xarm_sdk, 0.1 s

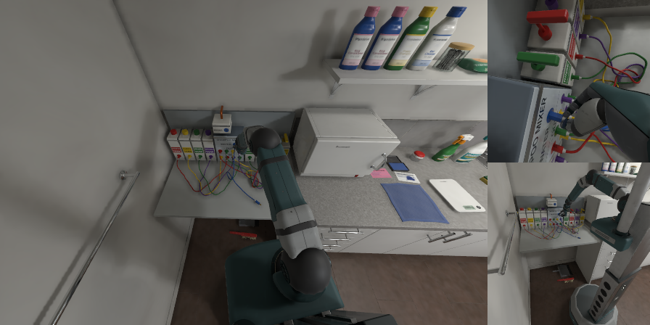R 797 84 1033, 75 48 -46, -13 -56 -82, 0, tips 12 40 123, 16 57 125, 7 45 63. Base. Head -10 49. Camera 12 160 1790, 64 -11 -76, -17 -99 0
arm.set_servo_cartesian([797.0, 84.0, 1032.5, -119.1, -20.7, -45.9])
arm.set_gripper_position(0)
arm.move_thumb(12.0, 40.2, 123.3)
arm.move_index(16.2, 57.4, 125.3)
arm.move_middle(6.6, 45.0, 62.8)
base.move(0.0, 0.0, 0.0)
head.move(-9.7, 49.3)

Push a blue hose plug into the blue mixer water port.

arm.set_servo_cartesian([792.1, 85.1, 1030.6, -118.1, -21.3, -46.0])
arm.move_thumb(15.0, 33.6, 123.3)
arm.move_index(15.7, 59.9, 124.3)
arm.move_middle(6.6, 43.0, 69.4)
base.move(0.5, 0.0, -0.1)
